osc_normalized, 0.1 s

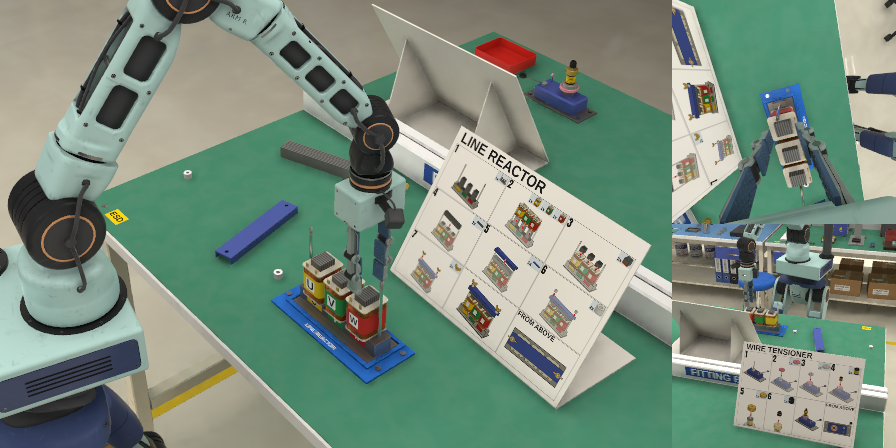R 480 -53 156, 0 0 -100, -97 -22 0, 42. Base. Camera -105 -1092 1165, 36 71 -61, 89 -45 0

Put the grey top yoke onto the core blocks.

[0.000, 0.000, 0.000, 0.000, 0.000, 0.000, 0.40, 0.026, 0.026, 0.018]
